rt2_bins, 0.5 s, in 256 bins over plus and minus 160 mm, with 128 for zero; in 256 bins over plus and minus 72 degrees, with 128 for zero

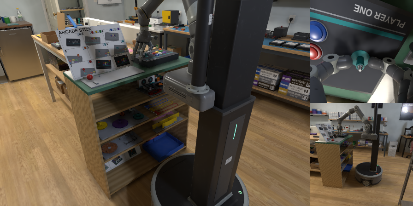R 645 -57 930, 0 0 -100, -34 94 0, 27, tips 0 -28 158, 30 100 174, 0 22 160, -30 101 174. Base. Camera -544 697 1335, 72 -50 -49, -58 -82 -2

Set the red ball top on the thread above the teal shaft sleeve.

0 128 128 128 128 128 128 176 128 120 128 128 140 121 128 139 128 128 140 120 128 128 128
